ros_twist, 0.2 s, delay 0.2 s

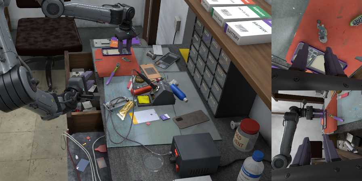R 343 -100 135, 48 87 -12, 17 -23 -96, 30. L 553 267 42, 0 -2 -100, -95 -31 0, 38. Base. Camera 273 -1177 902, 19 77 -61, 98 -19 7

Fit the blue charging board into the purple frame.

right_twist: {linear: {x: 0.000, y: 0.000, z: 0.000}, angular: {x: 0.00, y: 0.00, z: 0.00}}
right_gripper: {position: 0.030}
left_twist: {linear: {x: -0.001, y: -0.033, z: -0.004}, angular: {x: 0.00, y: -0.02, z: 0.36}}
left_gripper: {position: 0.038}
cmd_vel: {linear: {x: 0.000, y: 0.000}, angular: {z: 0.00}}
